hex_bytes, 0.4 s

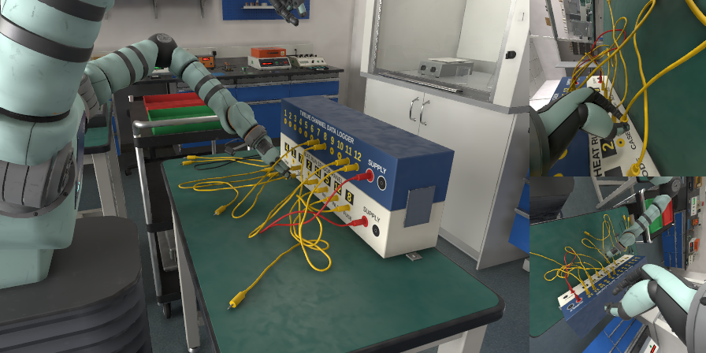R 54 6 694, 56 80 -21, -31 43 85, 9, tips 13 24 104, 13 54 105, 5 37 63. L 56 402 949, 61 77 18, -33 5 94, 1, tips 13 -31 104, 13 -50 105, 6 -37 52. Base. Camera 458, 0 39 92, 100 1 0

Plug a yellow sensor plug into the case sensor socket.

800800800800800800E428008008008008008008008008007DC7F9844800800800FFF7F686882A7ED798831800800800800800800
